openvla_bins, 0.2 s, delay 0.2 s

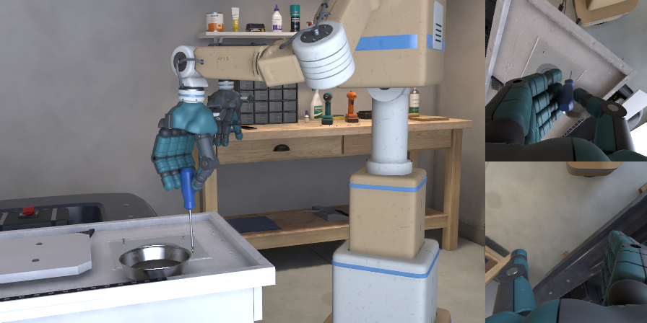R -58 -94 2015, 2 99 16, -46 15 -87, 156, tips 0 -96 181, 43 93 184, 14 93 184, -14 93 184, -43 93 184. L -125 39 1240, -5 98 19, 78 16 -61, 19, tips 0 27 179, 43 -19 184, 14 -19 184, -14 -19 184, -43 -18 184. Camera 415, -2 -99 -16

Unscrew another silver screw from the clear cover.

128 128 128 128 128 128 255 128 128 128 128 128 128 128 128 128 128 128 128 128 128 128 127 128 126 126 44 113 7 128 128 128 128 128 128 128 128 128 128 128 128 128 128 128
